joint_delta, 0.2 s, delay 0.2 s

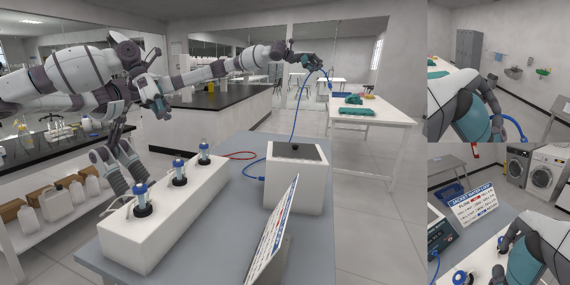R joints 150 76 -95 128 -100 88 -62, 631 -326 1183, 27 47 -84, 56 -79 -26, 19, tips 24 31 133, 25 85 135, 8 54 93. L joints 141 42 -99 62 -129 54 -77, 1076 446 1316, 71 -19 -68, -47 -85 -26, 0, tips 25 -44 134, 28 -67 136, 9 -55 83. Torso joints 397. Base. Camera 1146 -971 1360, -43 84 -33, 89 45 -2

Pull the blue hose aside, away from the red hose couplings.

R500500500500500500500501t500500500i500501499m500500500 L463539479531481473454500t499496498i500504498m500500499 B500500500
